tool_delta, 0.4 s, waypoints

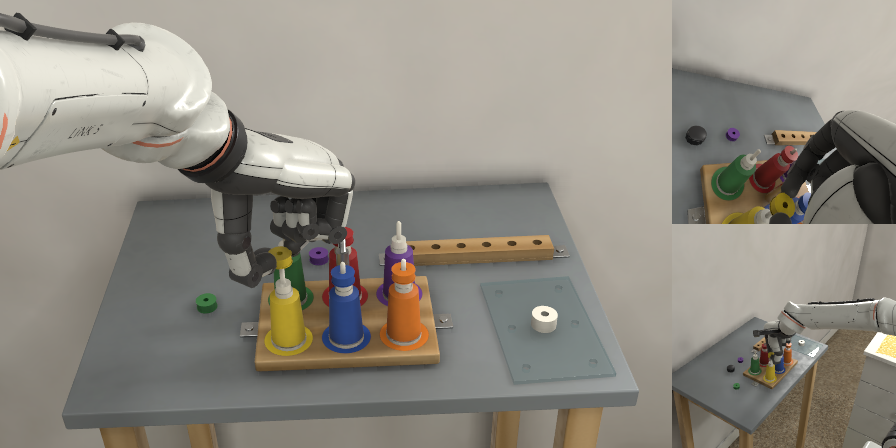R -77 507 688, 3 100 2, 66 -3 75, 8, tips 24 45 154, 25 86 156, 9 64 89, -15 61 79, -31 59 72. Camera 627, -3 55 83, 100 5 0

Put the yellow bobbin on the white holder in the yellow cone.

R500499511500500500492t501507498i501493497m500500500r500500500l501499501
